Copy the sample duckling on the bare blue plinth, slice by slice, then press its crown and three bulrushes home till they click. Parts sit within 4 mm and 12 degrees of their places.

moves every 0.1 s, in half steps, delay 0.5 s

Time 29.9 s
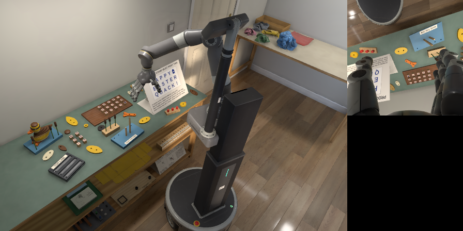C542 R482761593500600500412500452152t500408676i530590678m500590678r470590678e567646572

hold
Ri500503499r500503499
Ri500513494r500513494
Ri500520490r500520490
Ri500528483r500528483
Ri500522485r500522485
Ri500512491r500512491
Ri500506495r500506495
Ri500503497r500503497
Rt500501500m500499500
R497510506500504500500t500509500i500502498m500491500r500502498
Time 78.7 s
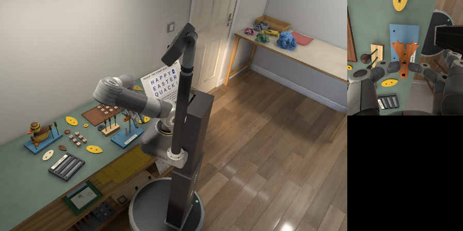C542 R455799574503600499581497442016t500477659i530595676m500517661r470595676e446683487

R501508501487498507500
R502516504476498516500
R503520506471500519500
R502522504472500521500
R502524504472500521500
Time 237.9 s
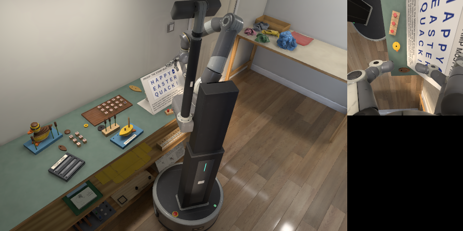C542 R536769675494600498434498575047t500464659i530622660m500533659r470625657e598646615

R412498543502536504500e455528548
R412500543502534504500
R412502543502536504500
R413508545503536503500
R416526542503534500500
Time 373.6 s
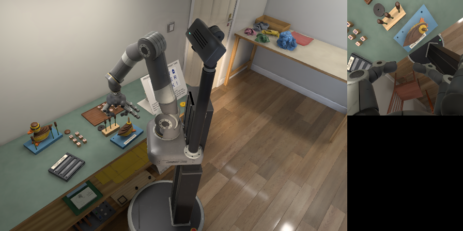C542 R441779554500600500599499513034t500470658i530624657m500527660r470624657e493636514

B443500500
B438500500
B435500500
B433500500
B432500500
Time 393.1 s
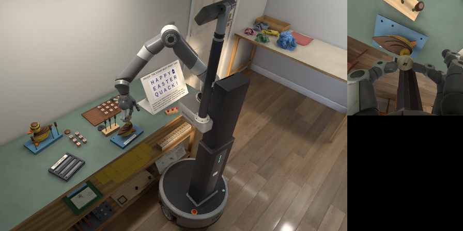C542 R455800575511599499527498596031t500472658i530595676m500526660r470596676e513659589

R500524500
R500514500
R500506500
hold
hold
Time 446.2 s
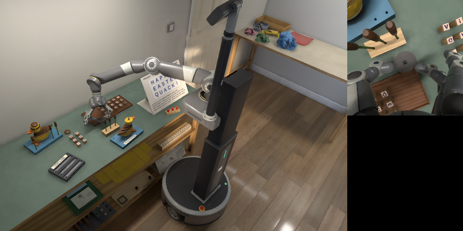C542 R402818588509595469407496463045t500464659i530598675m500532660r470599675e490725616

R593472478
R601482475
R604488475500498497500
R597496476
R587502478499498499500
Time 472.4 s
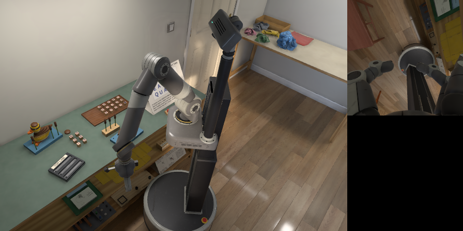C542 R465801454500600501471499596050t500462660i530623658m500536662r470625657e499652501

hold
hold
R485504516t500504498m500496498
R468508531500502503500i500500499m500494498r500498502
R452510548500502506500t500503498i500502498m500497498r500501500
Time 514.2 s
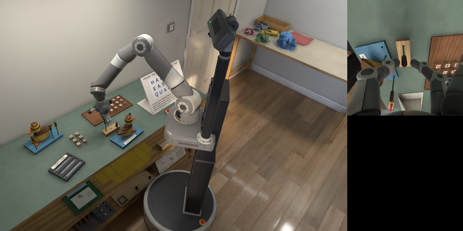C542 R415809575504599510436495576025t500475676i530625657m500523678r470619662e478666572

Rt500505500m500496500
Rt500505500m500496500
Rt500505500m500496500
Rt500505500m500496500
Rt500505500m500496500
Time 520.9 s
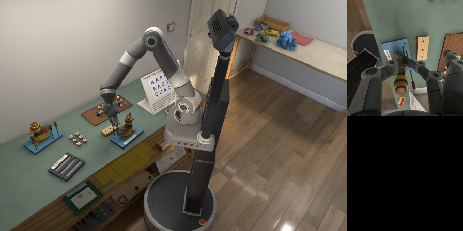C542 R432798558501599510436493576006t500484675i530597676m500514677r470595677e491652561

R495516509497498506500
R497518503
R499518499
R500514500
R501512501
R503510500
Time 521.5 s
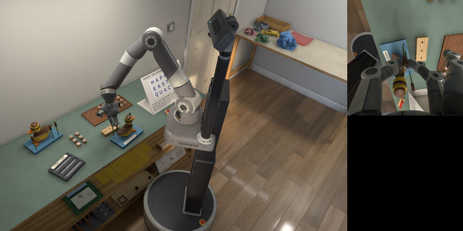C542 R431799559499600509436492576006t500484675i530597676m500514677r470595677e491652563

R501508499
R500508500
R500508500
R500508500
hold
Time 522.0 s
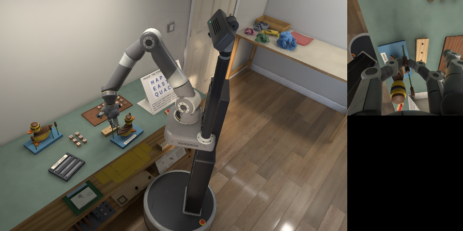C542 R430804560498600509435492576006t500484675i530597676m500514677r470595677e488654563

hold
hold
R499506499
R499514499
R500516500
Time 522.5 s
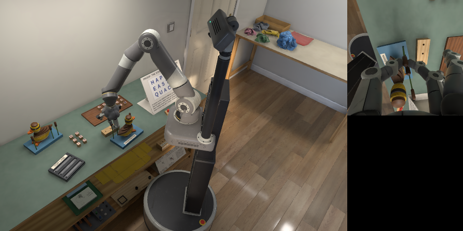C542 R430806560498600509435492576006t500484675i530597676m500514677r470595677e486655563

R500516500
R500514500
R500514500
hold
hold
hold
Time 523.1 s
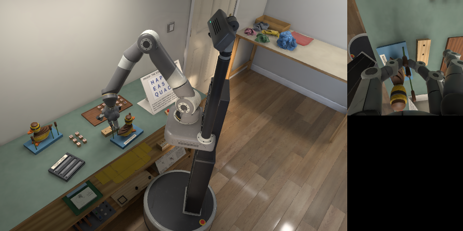C542 R430808560497600509435492576006t500484675i530597676m500514677r470595677e485656563

R503502500
R501498501
R500496500
hold
hold
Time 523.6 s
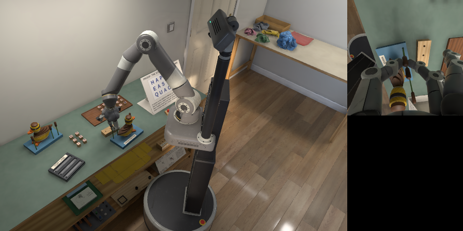C542 R430809560497600509435492576006t500484675i530597676m500514677r470595677e484657563

R500500500t500512495m500481492
R500502500t500501500m500499500
Rt500498500m500501500
Rt500497500m500502500
Rt500496499m500503499
Rt500492500i500508496m500508500r500508496
Ri500516491m500509500r500517491
Ri500521487m500506500r500517490
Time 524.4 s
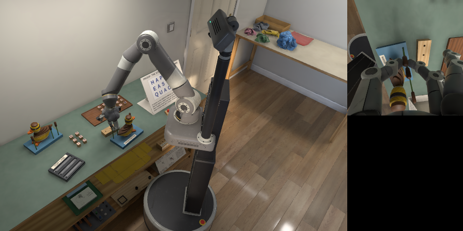C542 R430809560498600509435492576009t500483675i530597676m500515678r470595677e484657563

Rt500497501i500518487r500516490
Ri500510492r500512491
R500496500i500507494r500511491
R501480501i500505496r500508493
R507460504
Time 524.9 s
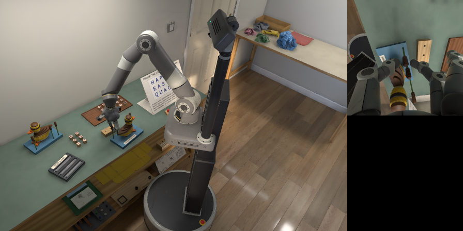C542 R430809560498600509435492576025t500476675i530607670m500523678r470606671e484657563

R517440511499500499500
R526430519
R542432529496500499500i500501499
R560436532491500497500
R570442528491500497500
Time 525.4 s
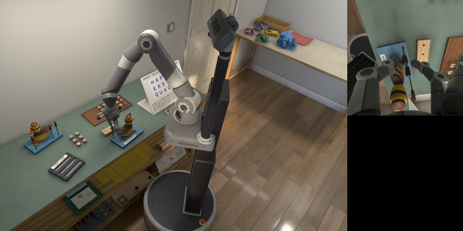C542 R430806560498600509435492576028t500473676i530624658m500524678r470623658e486656563

R575446516491500497500i500502498
R578448494493500496500
R576450475494500497500
R564456462
R551462455497500497500
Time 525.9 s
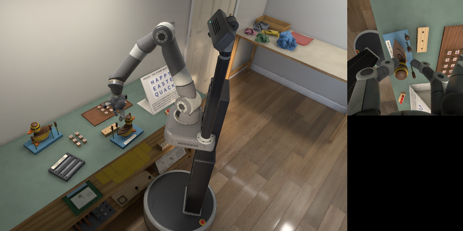C542 R442788566498600505435495576028t500473676i530623658m500525678r470624657e504645563

R539468457
R526474464
R518482473
R512488484
R506494494
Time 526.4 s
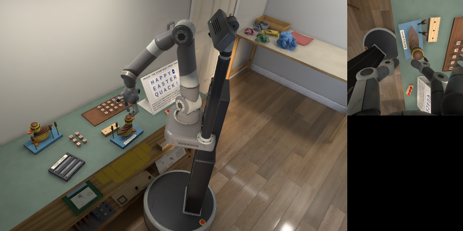C542 R461775561498600501435498576028t500473676i530623659m500525678r470624657e528635550

R501500499
hold
hold
hold
hold
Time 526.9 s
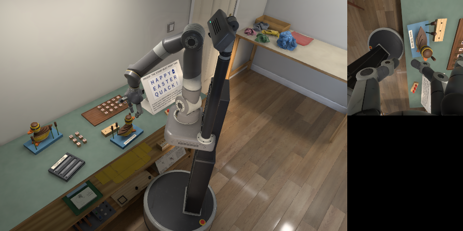C542 R467769554499600500435499576028t500473676i530623659m500525678r470624657e538633537

hold
hold
hold
hold
hold
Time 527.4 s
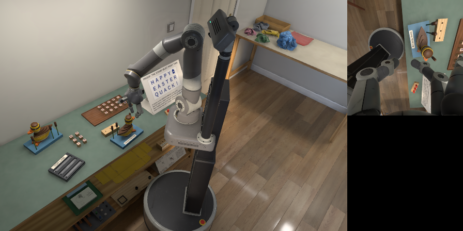C542 R467769553500600500435500576028t500473676i530623659m500525678r470624657e538633537

hold
hold
hold
hold
hold
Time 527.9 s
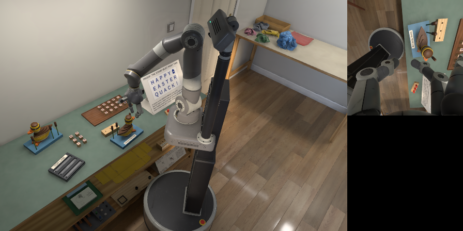C542 R467769553500600500435500576028t500473676i530623659m500525678r470624657e538633537

done
